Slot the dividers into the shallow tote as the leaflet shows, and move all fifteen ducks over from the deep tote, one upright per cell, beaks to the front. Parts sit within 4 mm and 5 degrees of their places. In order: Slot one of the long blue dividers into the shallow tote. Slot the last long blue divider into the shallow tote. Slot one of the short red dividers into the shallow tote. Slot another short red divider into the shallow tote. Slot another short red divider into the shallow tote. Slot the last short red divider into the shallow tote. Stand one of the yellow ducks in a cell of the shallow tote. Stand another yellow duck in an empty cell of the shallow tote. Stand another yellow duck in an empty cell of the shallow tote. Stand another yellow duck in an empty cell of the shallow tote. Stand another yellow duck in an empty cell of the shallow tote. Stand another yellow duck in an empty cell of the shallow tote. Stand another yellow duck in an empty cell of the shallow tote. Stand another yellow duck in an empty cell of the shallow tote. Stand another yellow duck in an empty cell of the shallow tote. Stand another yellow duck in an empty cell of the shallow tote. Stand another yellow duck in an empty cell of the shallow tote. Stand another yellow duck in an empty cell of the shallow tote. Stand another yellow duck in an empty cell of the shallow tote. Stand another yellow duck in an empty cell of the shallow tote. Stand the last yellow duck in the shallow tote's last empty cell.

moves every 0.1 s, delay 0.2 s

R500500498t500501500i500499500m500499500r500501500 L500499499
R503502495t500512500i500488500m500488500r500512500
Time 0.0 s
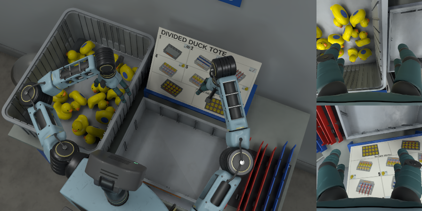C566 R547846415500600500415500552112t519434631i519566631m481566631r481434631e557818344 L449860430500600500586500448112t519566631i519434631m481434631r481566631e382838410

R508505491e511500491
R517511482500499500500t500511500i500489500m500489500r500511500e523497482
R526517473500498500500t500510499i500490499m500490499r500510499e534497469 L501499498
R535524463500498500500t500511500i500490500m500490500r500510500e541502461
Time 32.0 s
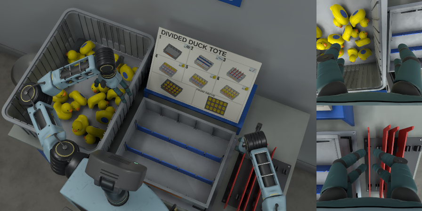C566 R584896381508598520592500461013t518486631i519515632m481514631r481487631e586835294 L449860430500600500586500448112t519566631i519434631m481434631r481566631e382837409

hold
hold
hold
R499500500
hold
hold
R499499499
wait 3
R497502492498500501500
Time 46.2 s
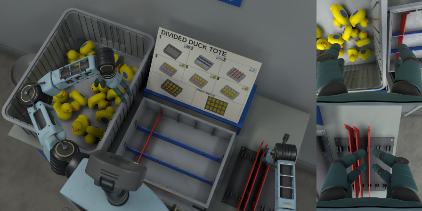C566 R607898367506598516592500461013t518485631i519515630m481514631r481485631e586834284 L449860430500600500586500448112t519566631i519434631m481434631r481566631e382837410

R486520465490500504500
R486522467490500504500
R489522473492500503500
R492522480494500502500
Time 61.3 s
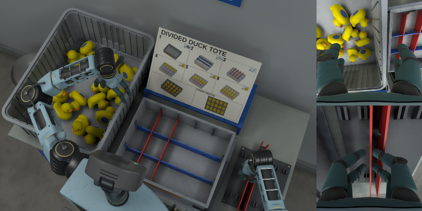C566 R586912359500600500592500461011t518486631i519513631m481513631r481486631e585837284 L449860430500600500586500448112t519566631i519434631m481434631r481566631e382837410

hold
Rt500505500m500495500r500505500
Rt500505500i500494500m500495500r500505500
Rt500505500i500494500m500499500r500505500
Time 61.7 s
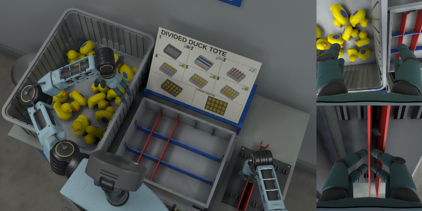C566 R587912358500600500592500461003t518491631i519510632m481509631r481490631e585837284 L449860430500600500586500448112t519566631i519434631m481434631r481566631e382837410

Rt500505497i500491496m500492496r500508496
Rt500515492i500477486m500476486r500523487
Rt500523485i500464473m500464474r500534475
R500495499t500525483i500463470m500462470r500536471
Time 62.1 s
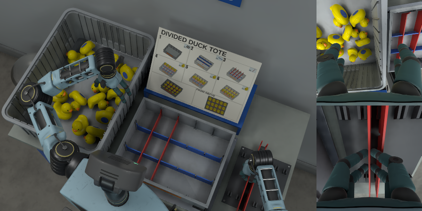C566 R586912358500600500592501461000t518493631i519507631m481508631r481493631e585837284 L449860430500600500586500448112t519566631i519434631m481434631r481566631e382837410

R500487499m500463471r500536472
R499473499t500524484i500464471r500535472
R499457500
R498441500t500524485
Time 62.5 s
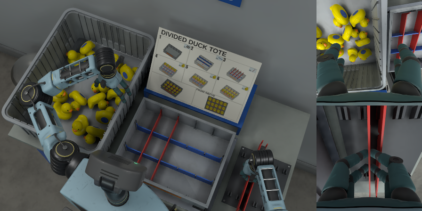C566 R586907358500600500592501461000t518494630i519507631m481507631r481494630e585836283 L449860430500600500586500448112t519566631i519434631m481434631r481566631e382837410

R495431501e502481499
R480436504
R458454510
R438476514
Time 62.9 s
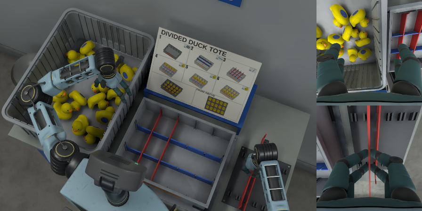C566 R583885359500600501592501460000t518494630i519507631m481507631r481494630e586831282 L449860430500600500586500448112t519566631i519434631m481434631r481566631e382837410

R427490517
R423497518
R422500518
R422501518e489498555
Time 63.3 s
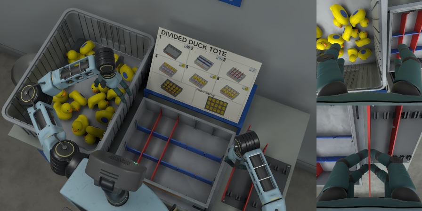C566 R562881365500600500592500461000t518494630i519507631m481507631r481494630e586829293 L449860430500600500586500448112t519566631i519434631m481434631r481566631e382837410

R421501518e485496557
R424503517
R430505515
R442507512
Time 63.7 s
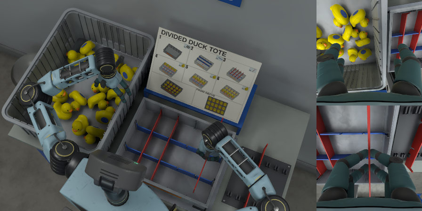C566 R533882374501600500592500461000t518494630i519507631m481507631r481494630e582828312 L449860430500600500586500448112t519566631i519434631m481434631r481566631e382837410

R457509509
R473508505
hold
hold
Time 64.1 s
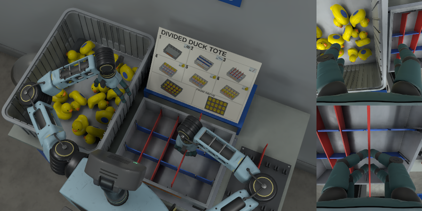C566 R519885378500600500592500460000t518494630i519507631m481507631r481494630e575829325 L449860430500600500586500448112t519566631i519434631m481434631r481566631e382837410

hold
hold
hold
hold
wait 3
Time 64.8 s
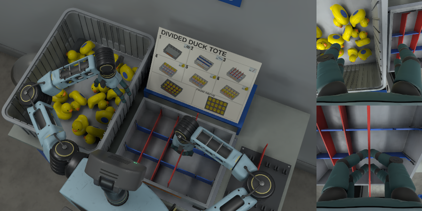C566 R518885378500600500592500461000t518494630i519507631m481507631r481494630e575830326 L449860430500600500586500448112t519566631i519434631m481434631r481566631e382837409

R500501499501500499500
R500502498502500499500t500523486
R499504498503500499500
R500505498503500499500
R500506498503500499500
R500506497
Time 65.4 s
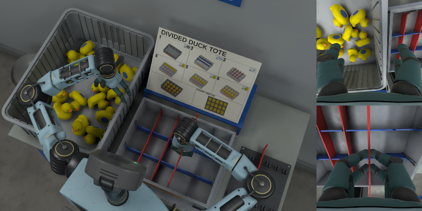C566 R518887378501600503592500461000t518494630i519507631m481507631r481494630e575830326 L449860430500600500586500448112t519566631i519434631m481434631r481566631e382837409

R499506497
R499506497
R500507498
R500507498499500500500
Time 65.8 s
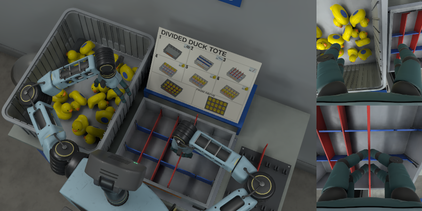C566 R518889377502600505592500460000t518493630i519507631m481507631r481494630e576831325 L449860430500600500586500448112t519566631i519434631m481434631r481566631e382837409

R500507498
R500507499498500501500
R500507499
R500507499498500501500
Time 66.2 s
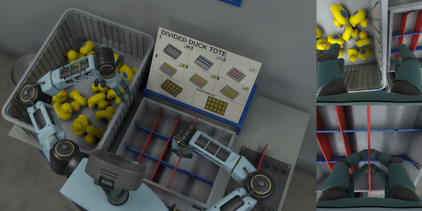C566 R518892377501600503592500460000t518494630i519507631m481507631r481494630e575832326 L449860430500600500586500448112t519566631i519434631m481434631r481566631e382837409

R500505499
R500503499
hold
hold
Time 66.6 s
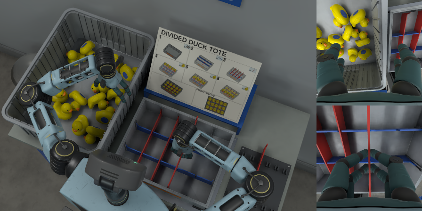C566 R518893378501600501592500460000t518494630i519507631m481507631r481494630e575833326 L449860430500600500586500448112t519566631i519434631m481434631r481566631e382837409

hold
R500507499
R500515499499500500500
R500523499
R500528499
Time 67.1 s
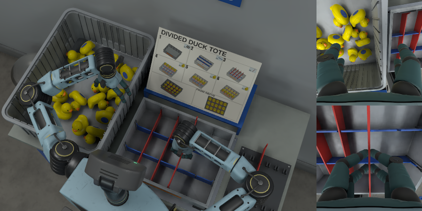C566 R518896378501600501592500460000t518494630i519507631m481507631r481494630e575834326 L449860430500600500586500448112t519566631i519434631m481434631r481566631e382837409

R500529499500500501500
R500528498i500463470m500463470r500535473
R500524499
R500519498
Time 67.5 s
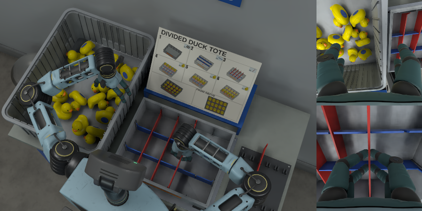C566 R518907378500600500592500460000t518494630i519507631m481507631r481494630e574839327 L449860430500600500586500448112t519566631i519434631m481434631r481566631e382837409

R500513499
R500509499
hold
hold
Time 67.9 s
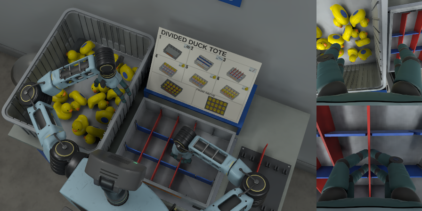C566 R518911378500600500592500460000t518493630i519507631m481507631r481494630e573842327 L449860430500600500586500448112t519566631i519434631m481434631r481566631e382837409

hold
R500501499t500517490i500470479m500470479r500528481
Rt500506497i500489494m500489494r500510495
Rt500499500i500501500m500501500r500499500
R500499499t500497500i500503500m500503500r500497500
R500492499t500496500i500505500m500505500r500496500
R501483499
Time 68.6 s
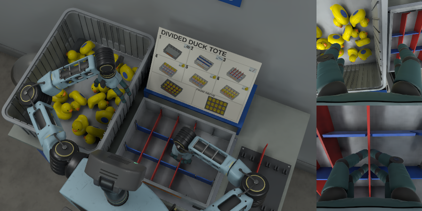C566 R518912378500600500592500460001t518492630i519508631m481509631r481492631e573842327 L449860430500600500586500448112t519566631i519434631m481434631r481566631e382837409

R504466499501500499500
R510453498t500498500i500503500m500502500r500497500
R524446498502500499500t500498501
R538445498503500499500m500501500e519471473
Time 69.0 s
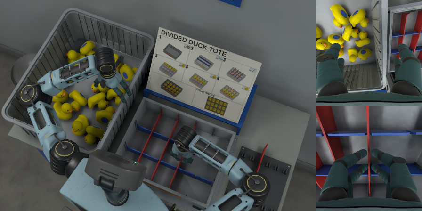C566 R519904378500600501592500461008t518488630i519512631m481513631r481489631e575838325 L449860430500600500586500448112t519566631i519434631m481434631r481566631e382837409

R550447498504500499500
R558452498504500498500t500499500m500501500r500499500
R564462498504500498500
R569473498504500498500
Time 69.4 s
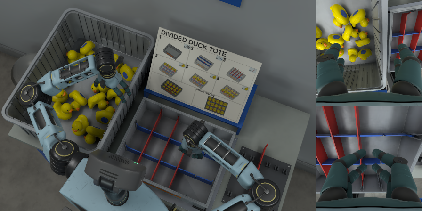C566 R535884377502600506592501461012t518486631i519514631m481514631r481486631e581829314 L449860430500600500586500448112t519566631i519434631m481434631r481566631e382837410

R573485498504500498500
R576494498504500498500
R576503497504500497500
R575510497504500497500
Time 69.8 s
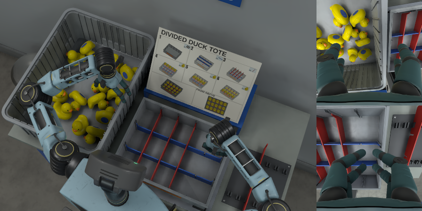C566 R556877376503599510592501461012t518486631i519514631m481514631r481486631e585827299 L449860430500600500586500448112t519566631i519434631m481434631r481566631e382837410

R572521498504500497500
R568530498505500497500e502507482
R560536498505500497500
R551538497504500497500
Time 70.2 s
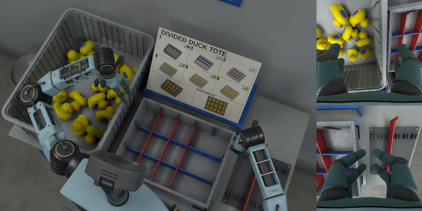C566 R581882375505599514592501461012t518486631i519514631m481514631r481486631e586830290 L449860430500600500586500448112t519566631i519434631m481434631r481566631e382837410

R537533497503500498500
R524526498
R512515499
hold
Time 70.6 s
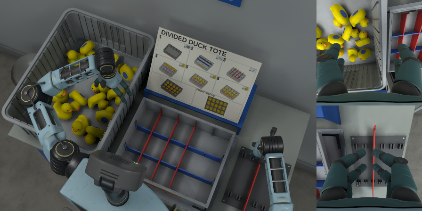C566 R598894374507598518592501461012t518486631i519514631m481514631r481486631e586833288 L449860430500600500586500448112t519566631i519434631m481434631r481566631e382837409

R501502499501500499500
hold
R499500499
hold
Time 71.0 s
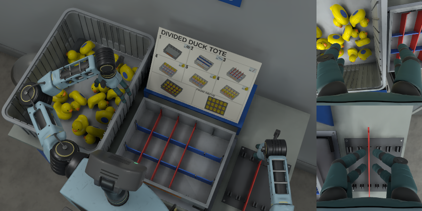C566 R600897374508598519592500461012t518486631i519514631m481514631r481486631e586833288 L449860430500600500586500448112t519566631i519434631m481434631r481566631e382837409

R497501495499500500500
R494504487496500501500
R491508478493500502500
R488513470491500504500
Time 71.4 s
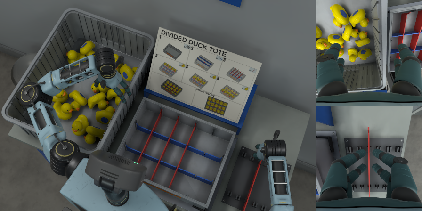C566 R600897373508598519592500461012t518486631i519514631m481514631r481486631e586833287 L449860430500600500586500448112t519566631i519434631m481434631r481566631e382837409

R487518466490500504500
R487521465490500504500
R488522470491500503500
R490523477493500503500
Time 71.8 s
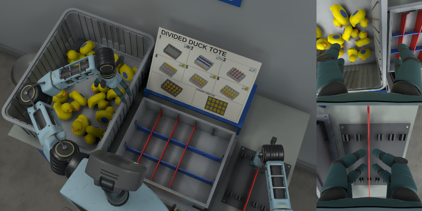C566 R595902363504600509592500461012t518486631i519514631m481514631r481486631e586834282 L449860430500600500586500448112t519566631i519434631m481434631r481566631e382837409

R494520485495500502500
R497517491
R498512496
R499508498
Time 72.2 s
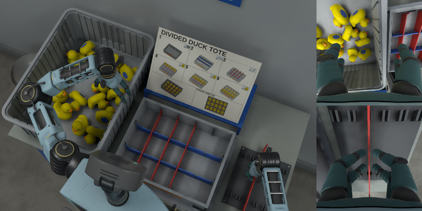C566 R592910355500600501592500461012t518486631i519514631m481514631r481486631e585836281 L449860430500600500586500448112t519566631i519434631m481434631r481566631e382837410

R499505499
hold
hold
hold
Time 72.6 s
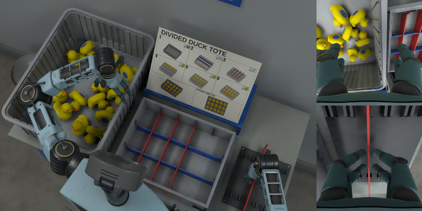C566 R592913355500600500592500461012t518486631i519514631m481514631r481486631e585837281 L449860430500600500586500448112t519566631i519434631m481434631r481566631e382837410

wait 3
R499499500
hold
hold
Rt500504500i500495500m500496500r500504500
R499499499
Rt500504500i500495500m500496500
Rt500505500i500495500m500496500r500504500
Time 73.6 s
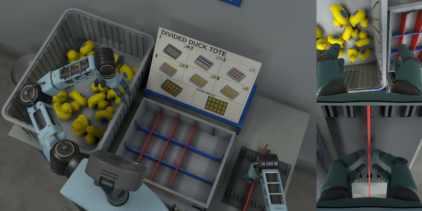C566 R592913355500600500592500461007t518488631i519511631m481512631r481488631e585837281 L449860430500600500586500448112t519566631i519434631m481434631r481566631e382837410

Ri500495500m500496500r500504500
Rt500505500i500495500m500496500r500504500
Rt500501500i500498499m500499500r500501500
Rt500510495i500483491m500485493r500515493
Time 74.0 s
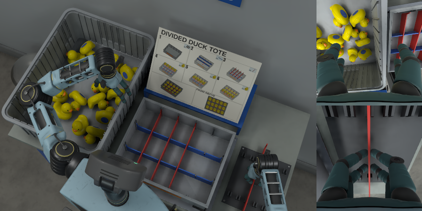C566 R591913355500600500592500461001t518492632i519509632m481509631r481491631e585836281 L449860430500600500586500448112t519566631i519434631m481434631r481566631e382837410

Rt500520488i500469479m500471481r500529481
Rt500526482i500461469m500463471r500537471
R499495499i500462470m500464472r500535472
R499487499t500524484r500534473
R500473500
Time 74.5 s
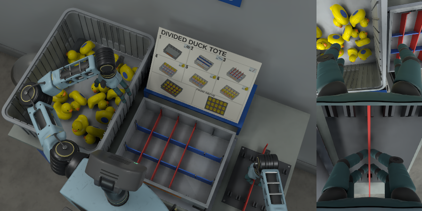C566 R592913355500600500592500461000t518494630i519507631m481507630r481494630e585836281 L449860430500600500586500448112t519566631i519434631m481434631r481566631e382837410

R500456500
R498441500
R495430500
R481437503e501484504 Le502500501
